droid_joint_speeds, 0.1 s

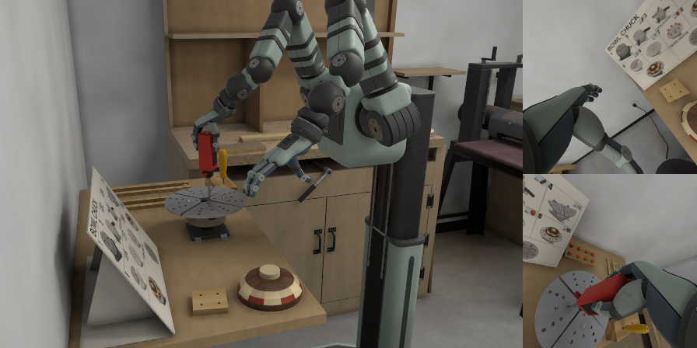R joints 155 -9 37 116 48 -20 52, 466 -106 291, 0 0 -100, 76 -65 1, 36, tips 13 15 104, 17 64 106, 4 64 104, -10 64 102. L joints 159 -13 -51 131 -41 -3 -12, 416 353 318, -1 0 -100, -98 -18 0, 81, tips 13 31 88, 18 -110 90, 4 -111 90, -11 -111 88. Torso joints 819. Base. Camera 734 1201 654, -30 -90 -32, -95 31 1

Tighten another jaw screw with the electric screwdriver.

[0.01, -0.02, 0.03, 0.01, 0.01, -0.01, 0.03, 0.74, 0.000, 0.000, 0.000, 0.000, 0.000, 0.000, 0.000, 0.000, 0.000, 0.000, 0.000, 0.000, 0.00, 0.00, 0.00, 0.00, 0.00, 0.00, 0.00, 0.00, 0.000, 0.000, 0.000, 0.000, 0.000, 0.000, 0.000, 0.000, 0.000, 0.000, 0.000, 0.000, 0.000, 0.000, 0.000, 0.00]
